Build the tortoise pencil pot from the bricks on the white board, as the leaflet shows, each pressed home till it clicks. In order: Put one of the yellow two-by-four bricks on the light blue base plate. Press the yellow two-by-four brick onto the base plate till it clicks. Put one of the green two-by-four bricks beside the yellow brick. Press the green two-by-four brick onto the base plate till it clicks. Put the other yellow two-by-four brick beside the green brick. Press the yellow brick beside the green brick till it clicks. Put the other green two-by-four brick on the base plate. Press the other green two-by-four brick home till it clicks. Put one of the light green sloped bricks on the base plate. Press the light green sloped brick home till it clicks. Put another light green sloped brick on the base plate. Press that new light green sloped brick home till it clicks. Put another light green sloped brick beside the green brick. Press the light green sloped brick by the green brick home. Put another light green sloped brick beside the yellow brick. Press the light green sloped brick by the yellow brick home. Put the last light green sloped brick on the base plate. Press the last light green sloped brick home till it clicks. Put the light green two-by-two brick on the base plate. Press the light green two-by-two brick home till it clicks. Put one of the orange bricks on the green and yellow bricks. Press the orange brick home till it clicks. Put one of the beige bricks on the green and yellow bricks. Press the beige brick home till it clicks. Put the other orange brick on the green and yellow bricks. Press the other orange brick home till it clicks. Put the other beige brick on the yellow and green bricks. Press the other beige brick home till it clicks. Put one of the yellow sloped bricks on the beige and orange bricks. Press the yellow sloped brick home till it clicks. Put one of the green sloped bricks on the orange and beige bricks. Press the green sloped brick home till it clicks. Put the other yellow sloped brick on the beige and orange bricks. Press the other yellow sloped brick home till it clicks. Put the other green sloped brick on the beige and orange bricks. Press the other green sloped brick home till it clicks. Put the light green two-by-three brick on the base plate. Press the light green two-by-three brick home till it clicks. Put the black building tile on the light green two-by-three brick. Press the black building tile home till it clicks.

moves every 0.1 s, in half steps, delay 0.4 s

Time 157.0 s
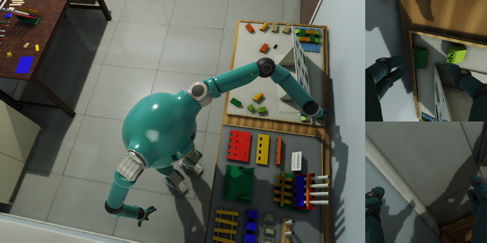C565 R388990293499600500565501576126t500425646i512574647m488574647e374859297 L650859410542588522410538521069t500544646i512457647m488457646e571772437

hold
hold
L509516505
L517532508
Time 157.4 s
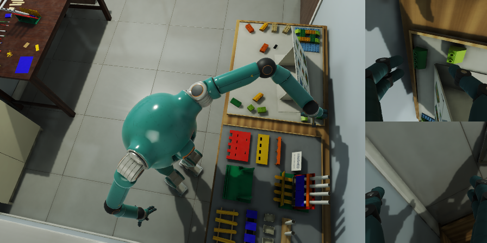C565 R388990293499600500565501576126t500425646i512574647m488574647e373859297 L650858410542588521410538521069t500544646i512457647m488457646e571770434

L515536506e509532495
Re502500500 L506530501e507530503
L500522502e505524505
L500510500e503512504
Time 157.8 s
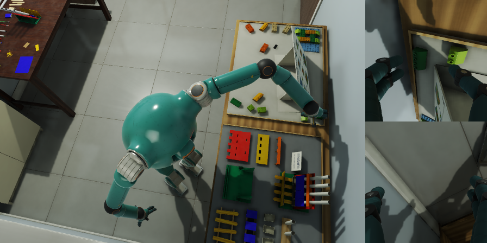C565 R388990293499600500565501576126t500425646i512574647m488574647e373859297 L651861411542588521410538521069t500544646i512457647m488457646e571770434

L498514500
hold
hold
L486506502t500502500
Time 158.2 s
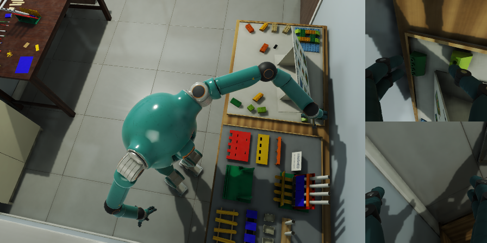C565 R388990293499600500565501576126t500425646i512574647m488574647e373859296 L652867412542588521410538520069t500544646i512457647m488457646e573776433

L471508506t500503500e491496532
L459506508e488496542
L457500508e486494544
L453498509t500500501e484496545
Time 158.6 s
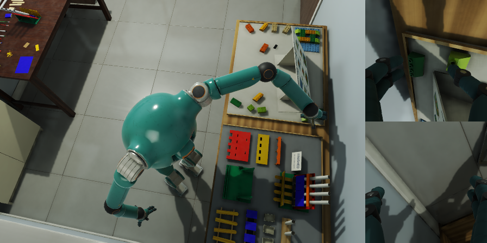C565 R388990293499600500565501576126t500425646i512574647m488574647e373859297 L652867412542588521410537521067t500542645i512457647m488457646e573777434

L453500509t500499500
L455500509t500499500
L457500508
L455502509
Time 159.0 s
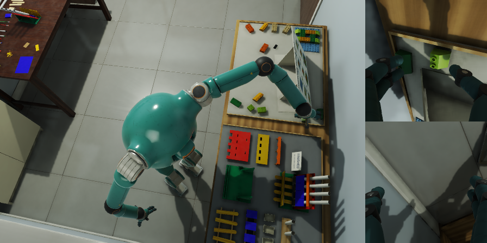C565 R388990293499600500565501576126t500425646i512574647m488574647e373859297 L643868413542588521410538521070t500545645i512457647m488457646e571776441

L455502509
L453500509
L455500509
L455500509
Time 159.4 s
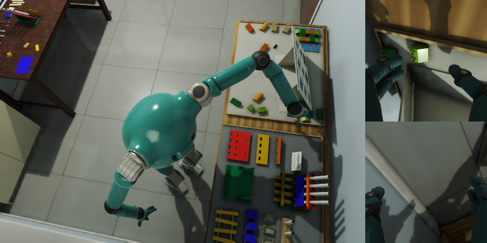C565 R388990293499600500565501576126t500425646i512574647m488574647e373859297 L633868415542588521410538521069t500544645i512457647m488457646e567775449

L455502509
L455502509
L455500509
L457500512
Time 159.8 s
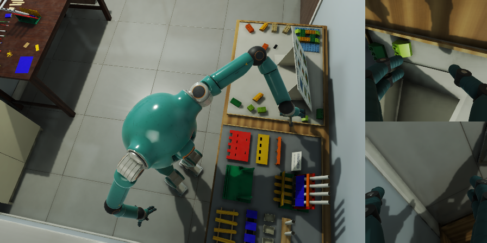C565 R388990293499600500565501576126t500425646i512574647m488574647e373859297 L623868417542588521410538521069t500544645i512457647m488457646e564774455

L460502518
L470502529
L481500537
L492500544
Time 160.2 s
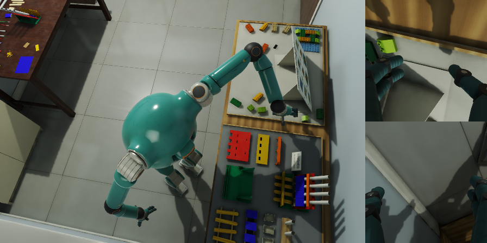C565 R388990293499600500565501576126t500425646i512574647m488574647e373859297 L614868419542588521410538521069t500544645i512457647m488457646e560773461

L499502545
L502502544
L504500542
L503500534
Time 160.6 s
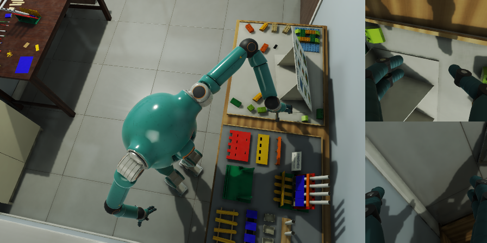C565 R388990293499600500565501576126t500425646i512574647m488574647e373859297 L608868426542588521410538521069t500544645i512457647m488457646e555773467

L502500524
hold
L501500504
hold
